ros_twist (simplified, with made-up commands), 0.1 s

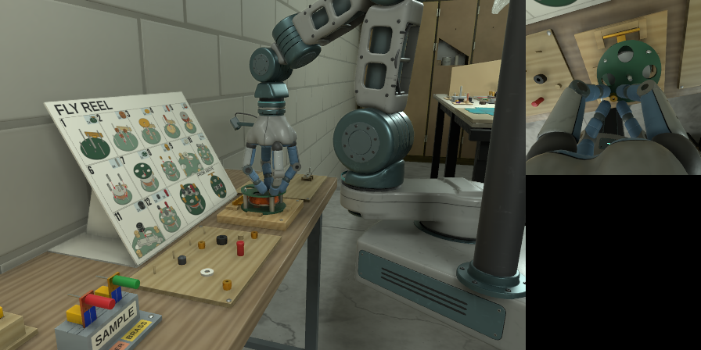R 404 164 77, 0 0 -100, -44 -90 0, 22, tips 0 -20 157, 20 0 157, 0 21 158, -20 0 157. Base. Camera -233 713 317, 75 -62 -25, -64 -77 -1

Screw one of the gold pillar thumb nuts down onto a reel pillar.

twist: {linear: {x: 0.004, y: 0.005, z: -0.002}, angular: {x: -0.01, y: -0.02, z: 2.01}}
gripper: {position: 0.025}
thumb: {thumb_x: 0.000, thumb_y: 0.000, thumb_z: 0.000}
index: {index_x: 0.000, index_y: 0.000, index_z: 0.000}
middle: {middle_x: 0.000, middle_y: 0.000, middle_z: 0.000}
ring: {ring_x: 0.000, ring_y: 0.000, ring_z: 0.000}
cmd_vel: {linear: {x: 0.000, y: 0.000}, angular: {z: 0.00}}
